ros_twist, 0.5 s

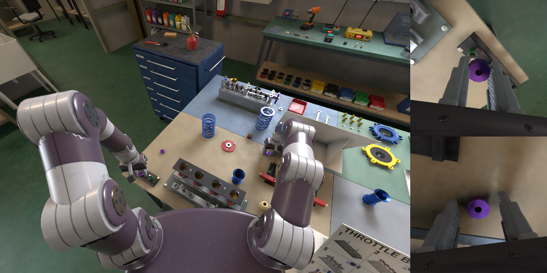R 531 -391 777, 0 1 -100, 15 99 1, 50. L 326 290 938, 0 0 -100, -15 99 0, 26. Base. Head 0 52. Camera 18 -1 1604, 61 0 -79, 0 -100 0

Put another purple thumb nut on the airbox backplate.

right_twist: {linear: {x: 0.000, y: 0.000, z: -0.001}, angular: {x: 0.00, y: 0.01, z: 0.00}}
right_gripper: {position: 0.016}
left_twist: {linear: {x: 0.000, y: 0.000, z: 0.000}, angular: {x: 0.00, y: 0.00, z: 0.00}}
left_gripper: {position: 0.000}
cmd_vel: {linear: {x: 0.000, y: 0.000}, angular: {z: 0.000}}
head: {pan: 0.00, tilt: 0.00}
